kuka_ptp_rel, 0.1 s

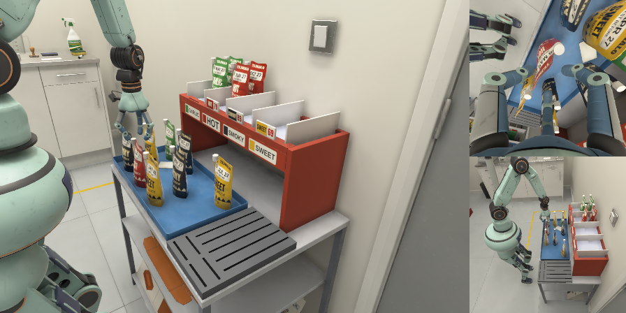R joints -26 30 128 -8 18 34, 331 171 193, 0 0 -100, 100 0 0, 52, tips 0 -34 147, 30 17 147, -30 17 147. Torso joints 306. Base. Camera 57 -773 571, 52 73 -44, 82 -58 2

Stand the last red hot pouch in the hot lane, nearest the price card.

PTP_REL {A1 0.01, A2 1.14, A3 -0.18, A4 -0.45, A5 -0.94, A6 1.45}
GRIP(52.2)
